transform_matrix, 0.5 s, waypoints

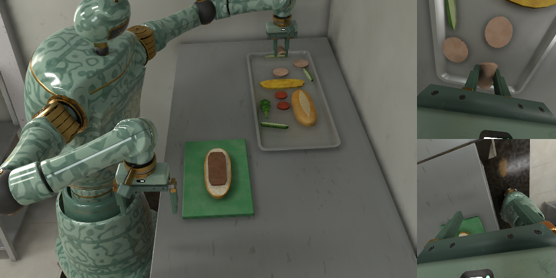R 454 -362 958, 0 0 -100, -95 -31 0, 110. L 519 610 873, -1 0 -100, -93 -38 1, 30. Base. Camera 918 -1048 1774, -32 73 -61, 93 36 -6
right matrix: 0.308 -0.951 0.000 0.454 -0.951 -0.308 0.002 -0.362 -0.001 -0.001 -1.000 0.958; gripper: 0.110
left matrix: 0.378 -0.926 -0.007 0.519 -0.926 -0.378 0.002 0.610 -0.004 0.006 -1.000 0.873; gripper: 0.030
base: 0.000 0.000 0.000

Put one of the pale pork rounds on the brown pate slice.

right matrix: 0.308 -0.951 0.000 0.454 -0.951 -0.308 0.002 -0.362 -0.002 -0.001 -1.000 0.958
left matrix: 0.377 -0.926 0.003 0.515 -0.926 -0.377 0.003 0.424 -0.002 -0.004 -1.000 0.903
